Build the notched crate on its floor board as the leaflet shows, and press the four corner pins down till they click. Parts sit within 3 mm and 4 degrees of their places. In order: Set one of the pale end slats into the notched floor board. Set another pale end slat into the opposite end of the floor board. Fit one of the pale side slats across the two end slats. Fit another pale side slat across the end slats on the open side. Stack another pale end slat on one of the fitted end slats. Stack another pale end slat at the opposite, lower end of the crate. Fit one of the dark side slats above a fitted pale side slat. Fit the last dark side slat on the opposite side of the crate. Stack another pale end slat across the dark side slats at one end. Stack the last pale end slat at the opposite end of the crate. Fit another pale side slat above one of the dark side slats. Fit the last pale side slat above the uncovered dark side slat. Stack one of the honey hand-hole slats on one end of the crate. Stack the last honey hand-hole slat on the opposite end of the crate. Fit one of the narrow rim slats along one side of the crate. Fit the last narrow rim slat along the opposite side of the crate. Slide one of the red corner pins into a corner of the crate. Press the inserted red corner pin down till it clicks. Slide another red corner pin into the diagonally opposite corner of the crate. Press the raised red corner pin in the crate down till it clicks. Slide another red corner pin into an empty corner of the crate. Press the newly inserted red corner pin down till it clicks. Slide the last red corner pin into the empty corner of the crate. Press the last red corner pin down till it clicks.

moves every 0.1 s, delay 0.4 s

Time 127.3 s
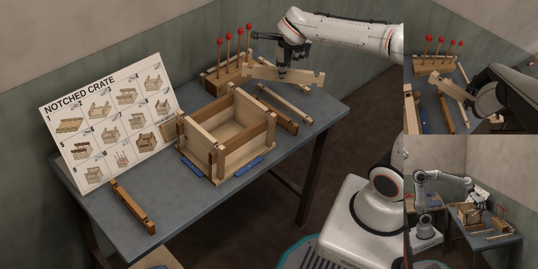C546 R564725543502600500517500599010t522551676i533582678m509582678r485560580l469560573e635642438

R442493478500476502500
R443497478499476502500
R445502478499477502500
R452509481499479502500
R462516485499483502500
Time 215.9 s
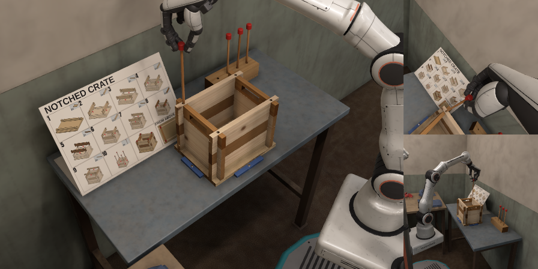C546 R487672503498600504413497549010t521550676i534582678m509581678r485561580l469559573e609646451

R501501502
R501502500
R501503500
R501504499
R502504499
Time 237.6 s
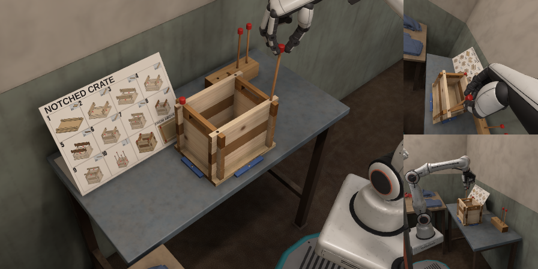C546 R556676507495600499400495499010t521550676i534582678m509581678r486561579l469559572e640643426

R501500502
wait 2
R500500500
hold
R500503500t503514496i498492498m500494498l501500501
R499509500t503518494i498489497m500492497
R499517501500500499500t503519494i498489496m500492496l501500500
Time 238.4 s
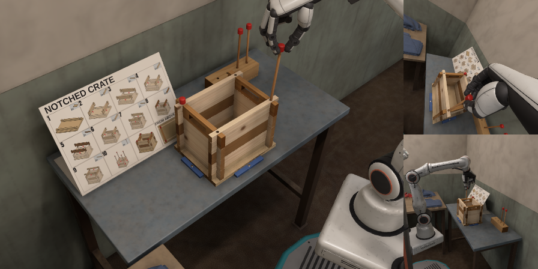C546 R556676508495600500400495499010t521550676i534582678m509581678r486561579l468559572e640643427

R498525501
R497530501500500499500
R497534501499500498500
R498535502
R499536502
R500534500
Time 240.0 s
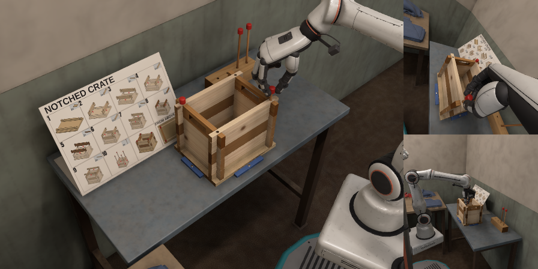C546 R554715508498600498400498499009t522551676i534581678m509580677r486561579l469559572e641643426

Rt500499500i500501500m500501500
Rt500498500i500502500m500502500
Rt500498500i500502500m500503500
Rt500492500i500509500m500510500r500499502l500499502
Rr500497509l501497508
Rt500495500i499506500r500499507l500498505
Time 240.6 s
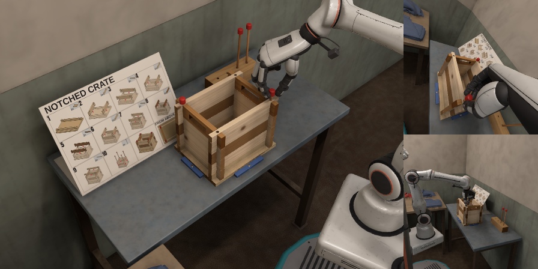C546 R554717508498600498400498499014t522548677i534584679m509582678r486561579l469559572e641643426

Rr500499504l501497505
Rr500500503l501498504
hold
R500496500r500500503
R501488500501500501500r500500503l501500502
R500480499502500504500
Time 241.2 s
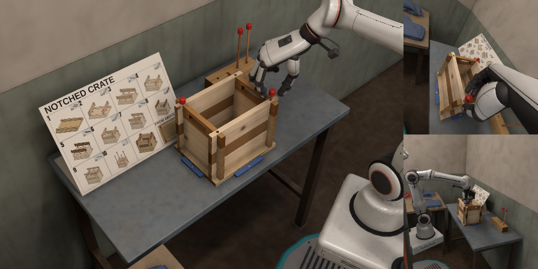C546 R554717508498600498400498499030t522541677i534592678m509592678r486559587l469556579e641643426

R497474498503500507500r500499502l500501502
R492477498504500509500r500499502
R488488498505500511500
R488498498504499510500
R492502498502499506500
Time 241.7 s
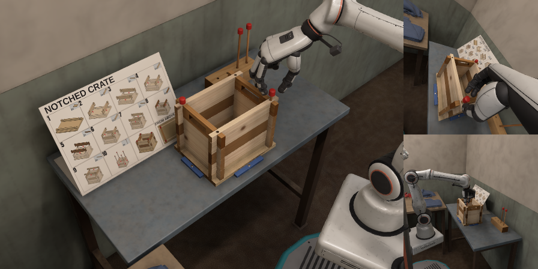C546 R554713508495600500400495499031t522540677i533592678m509592678r486558592l470554583e641644424

R496502499501500503500
R499501500
hold
hold
hold
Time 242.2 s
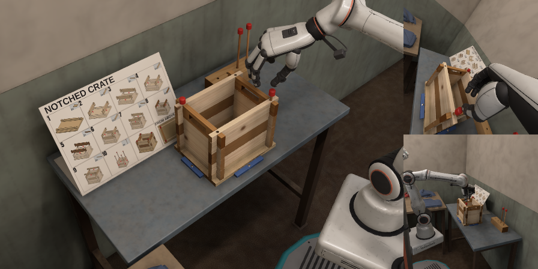C546 R548707508480598507402480498031t522540677i533592678m509592678r486557594l469555585e644645420

R500502500
R500505500500500501500
R501506499
R501505499
R501505500
R500506501
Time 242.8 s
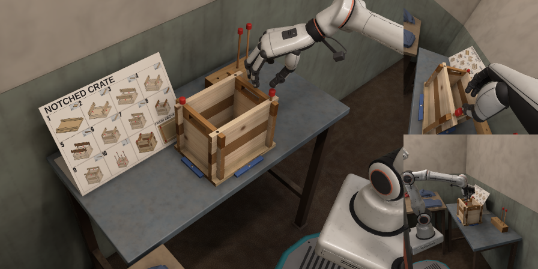C546 R547707508479597507402479498031t522540677i533592678m509592678r486557594l469555585e644645419

R500506501
R500507500
R500509500t499497501
R500510500t499495501
R500509500
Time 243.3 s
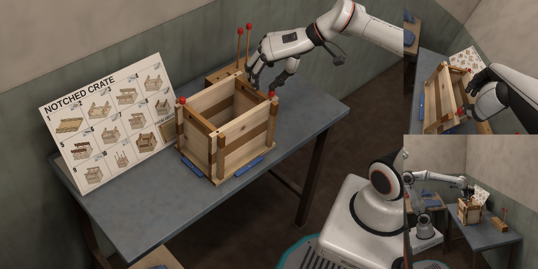C546 R547710508478597507403478498029t522542676i533592678m509592678r486557594l469555585e644645419

R500508500t500494502
R501508501
R501509501t500493502
R500511501
R500512500t500491502
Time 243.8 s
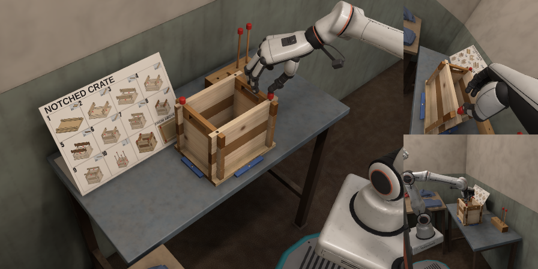C546 R547713507478597507402478498028t521543676i533592678m509592678r486557594l469555585e644645419

R500511500t500491501
R500512500
R500514500t501489502
R499516500t501487503
R499518501t501485504
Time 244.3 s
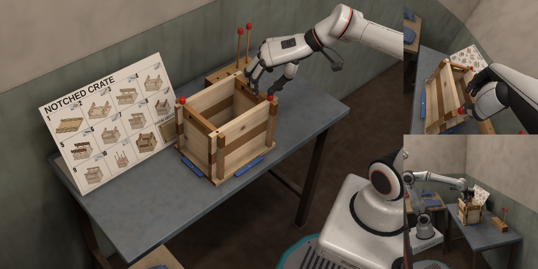C546 R548715508478597507402478498027t521544676i533592678m509592678r486557594l469555585e644645419

R499500501t501483504
Rt502481504
Rt501485502
Rt501491501
R501505500t501492501
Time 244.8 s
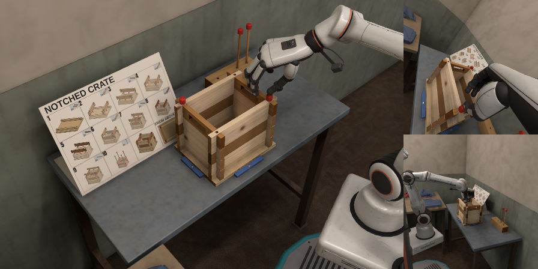C546 R548715507479597508402479498024t521547675i533592678m509592678r486557594l469555585e644645420

Rt501494501
R501499500t501494501
R501486500t501495501
R499477509499501500500t500500501
R496478527499505499500t499507499
R493488545498508497500t499508498
R492495557498510496500t499506498
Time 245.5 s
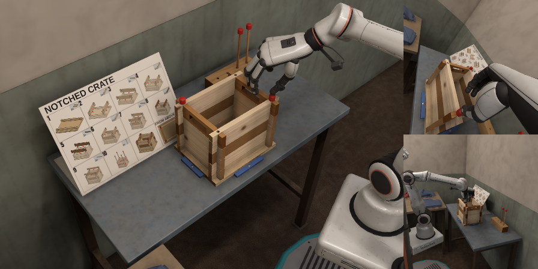C546 R547714508478597507402478498035t522536677i533592678m509592678r486557594l469555585e644645419

R491499563498510496500t500503499i500498499
R491501565499511496500t500506499i500496499m500497499r500500499l501500499
R491502564499511496500t500501500i500498500m500498500r500499500l501500500
R491502563499511497500t500501500m500499500
R491503564499511497500t501508498i500496499m500496499r500500498l500500498
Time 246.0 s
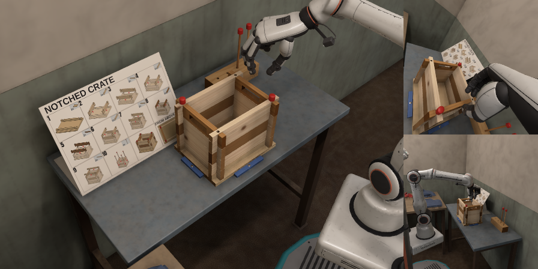C546 R545706524483598506402483509032t521540677i533592678m509592678r486557594l469555585e637642431

R491503564499511497500t500499500i500499500m499500500r500501500l500500501
R491504564499511497500t500505499i500497499m500497499r500501499l500500499
R492504564499511497500t499497502i500502501m500501501r500500502l500500501
R492505560499511497500t500502500i500499500m500499500r499500500
R493505552499510498500t500497501i500502501m500501501r500500501
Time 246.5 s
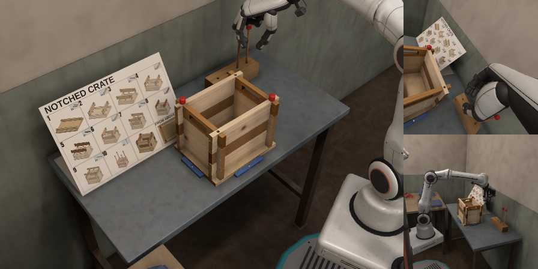C546 R541707559492600503404492528024t522544676i533589678m509590677r486557593l470555584e623644459

R495508538500507499500i500501500
R498511520501504500500
R499510506
R500504500
R500500499501500500500
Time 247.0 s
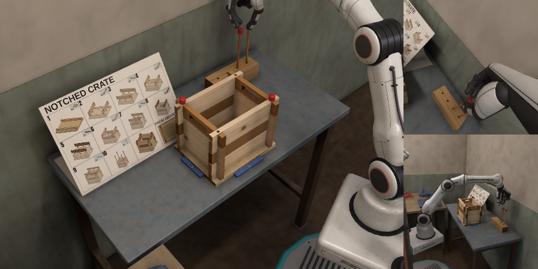C546 R536710592499600498411500546021t522546676i534588678m509589678r486557593l469555584e611659488

hold
hold
hold
hold
R500498498
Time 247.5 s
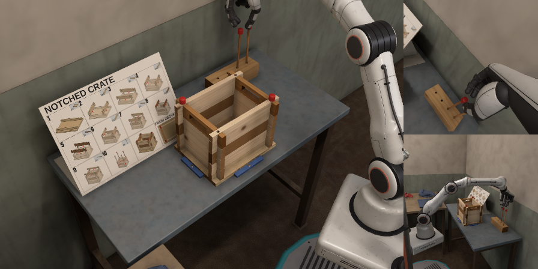C546 R536714597499600498413500550024t522544677i534589678m509589678r486557594l470555584e609662493

R500498497
hold
hold
hold
R500501500
R500504500
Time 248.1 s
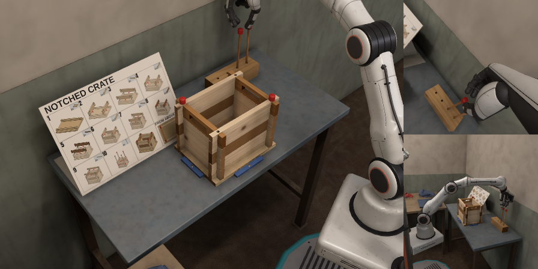C546 R535714597500600498413500550024t522544677i534589678m509589678r486557594l470555584e609662492

R500508499
R501511499
R501512499
R501512499t500503500i500497500m500497500
R500507499t500505500i500495500m500495500
R500503499t500505500i500495500m500495500
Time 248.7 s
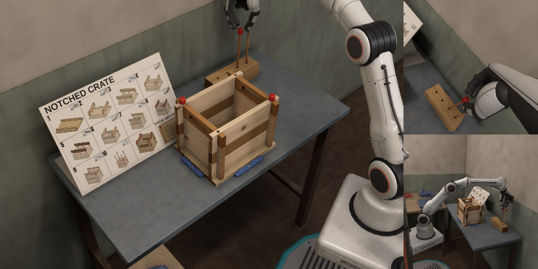C546 R535717597500600498413500550024t522544677i534589678m509589678r486557594l470555584e609662492

Rt500505500i500495500m500495500
Rt500504500i500495500m500495500
Rt499500500i500499500m500494500
Rt500503499i500498499m500499499
Rt500508497i499497498m500499498r500500498l501500498
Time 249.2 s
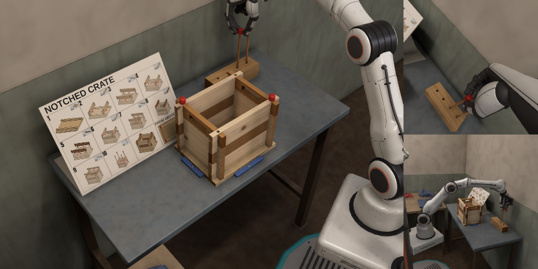C546 R535722597500600498413500550015t522548677i534584678m509584678r486557594l470555584e609662492

Rt501510497i499497499m500499498r500500496l501501496
Rt501508498m500497499r500500496
Ri499496499r500500496l501501496
R501497499r500500496l501501497
R501486499m500496498r500500496l501501497
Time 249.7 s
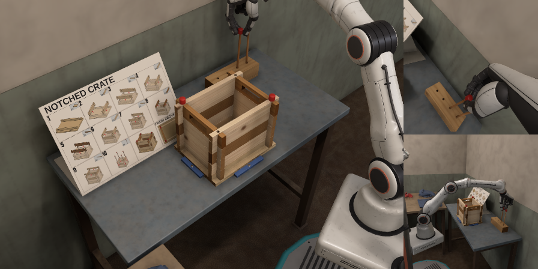C546 R535722597500600498413500550011t521550676i534583678m509582678r486557592l470555583e609662492

R501474498i499495499r499501496l500501497
R501461498t501508498r499501496l500500497
R500454496500499499500r500501496l500501497
R499453484500495499500t501510497i499495498r500501496l500501497
R497455469500491500500
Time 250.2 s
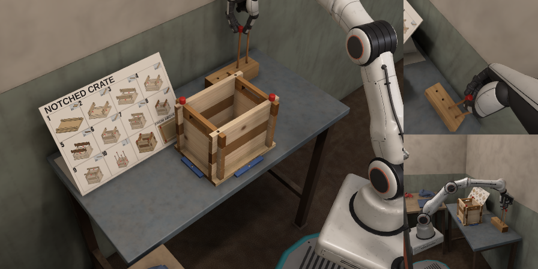C546 R535718598499600499413500550011t522550677i534583678m509582678r486557586l470557577e609662492

R496458459501489500500r499502498l500501498
R495462455501488500500
R495466452500488500500
R495467451499488500500
R495468450499488500500
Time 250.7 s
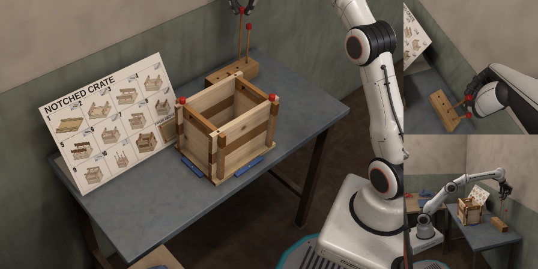C546 R534695589500600499409500542010t522550676i534583678m509581678r486559580l469559573e609662492

R495470449499487500500
R495472448499487500500
R495473448499488501500
R495479453499490501500
R496487461499491500500
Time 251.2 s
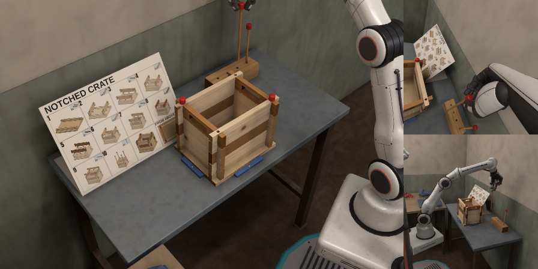C546 R531677564499600501402499521010t522551676i534583678m509582678r486560580l469559572e611653479

R498499475499494500500
R499508488499497500500
R501508496
hold
hold
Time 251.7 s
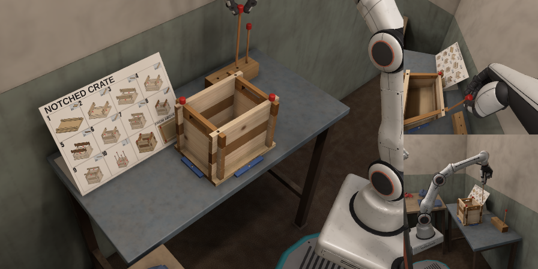C546 R528666540498600501400498501010t522551676i534583678m509582678r486560580l469559572e614648468

hold
hold
hold
R501500500
hold
hold
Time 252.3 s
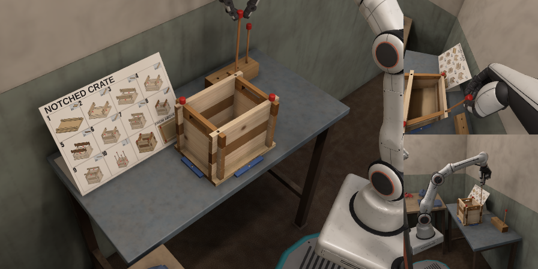C546 R528668539498600500400498500010t522551676i534583678m509582678r486560580l469559572e616647465

hold
R501501499
R501503499
R501504499
R501504498
R501504498
R500504499
R500504500
R501504499
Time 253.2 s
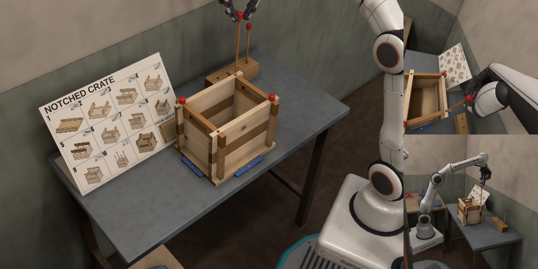C546 R528670539498600500400498500010t522551676i534583678m509582678r486560580l469559572e616647465

R501505499
R501505499
R501505500
R501505500
R501504500
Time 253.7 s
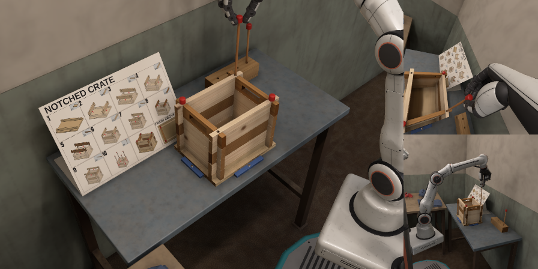C546 R528673538498600500400498500010t522551676i534583678m509582678r486560580l469559572e617646463

R501502499
hold
hold
hold
R501506500t501511497i499493498m499495498r500501500
